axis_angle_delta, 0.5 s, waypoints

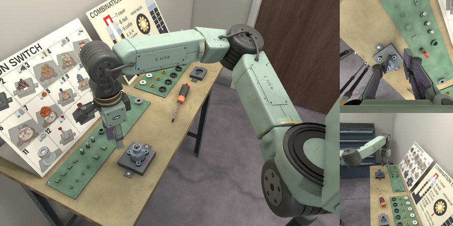R 662 -6 920, -1 -2 -100, 82 -57 0, 32. Base. Camera 359 332 1457, 28 -65 -71, -90 -43 4

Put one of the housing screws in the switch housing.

position: 10.0 3.9 -2.3; rotation: -0.23 0.09 0.97 13.4; gripper: 1.7
base: 0.0 0.0 0.0
